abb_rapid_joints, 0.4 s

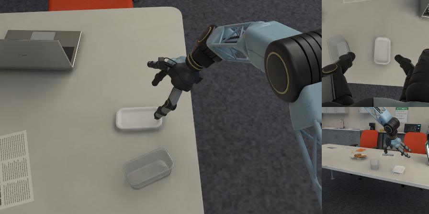R joints 29 55 -1 77 51 51 -20, 875 -270 919, 41 45 -79, 73 -69 -1, 115, tips 0 -70 176, 30 124 158, 0 68 178, -30 124 158. Torso joints 524. Camera 271 344 1962, 43 -44 -79, -74 -68 -2
MoveAbsJ [28.7,55.0,-1.3,77.0,51.4,51.5,-20.3], vmax, fine, tool0;
g_MoveTo 114.6;
Set_thumb [0.0,-70.3,176.0];
Set_index [30.3,123.8,157.9];
Set_middle [0.0,67.7,178.2];
Set_ring [-30.3,123.8,157.9];
Set_torso [523.6];

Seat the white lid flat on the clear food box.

MoveAbsJ [18.1,65.2,-10.8,60.8,41.7,52.4,-2.9], vmax, fine, tool0;
g_MoveTo 115.6;
Set_thumb [0.0,-70.4,175.7];
Set_index [30.3,125.6,156.1];
Set_middle [0.0,67.8,178.2];
Set_ring [-30.3,125.0,157.3];
